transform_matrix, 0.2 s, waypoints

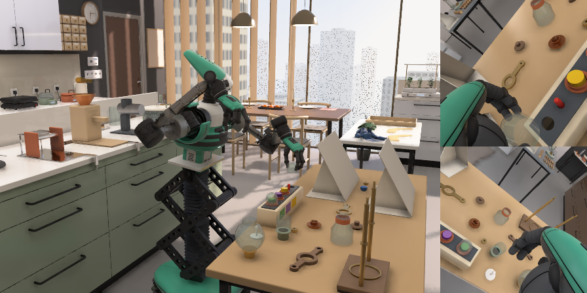R 364 -377 1177, -1 0 -100, 100 -1 -1, 64, tips 15 7 124, 24 86 126, 7 86 125, -10 41 66, -22 39 59. L 501 -23 951, 0 1 -100, -92 38 1, 40, tips 16 -18 124, 25 -73 125, 6 -73 125, -10 -43 56, -22 -42 51. Base. Camera 1040 -1907 1470, -43 88 -21, 90 44 0
right matrix: 0.011 1.000 -0.009 0.364 1.000 -0.011 0.000 -0.377 -0.001 -0.009 -1.000 1.177; gripper: 0.064; thumb: 0.015 0.007 0.124; index: 0.024 0.086 0.126; middle: 0.007 0.086 0.125; ring: -0.010 0.041 0.066; little: -0.022 0.039 0.059
left matrix: -0.382 -0.924 -0.004 0.501 -0.924 0.382 0.014 -0.023 -0.012 0.009 -1.000 0.951; gripper: 0.040; thumb: 0.016 -0.018 0.124; index: 0.025 -0.073 0.125; middle: 0.006 -0.073 0.125; ring: -0.010 -0.043 0.056; little: -0.022 -0.042 0.051
base: 0.000 0.000 0.000

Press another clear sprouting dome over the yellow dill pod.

right matrix: 0.011 1.000 -0.009 0.364 1.000 -0.011 0.001 -0.377 0.001 -0.009 -1.000 1.177; index: 0.024 0.087 0.126; little: -0.021 0.039 0.059
left matrix: -0.430 -0.903 0.008 0.503 -0.903 0.430 0.010 -0.080 -0.013 -0.003 -1.000 0.956; gripper: 0.025; thumb: 0.020 -0.060 0.109; index: 0.021 -0.051 0.119; middle: 0.006 -0.052 0.117; little: -0.021 -0.041 0.051
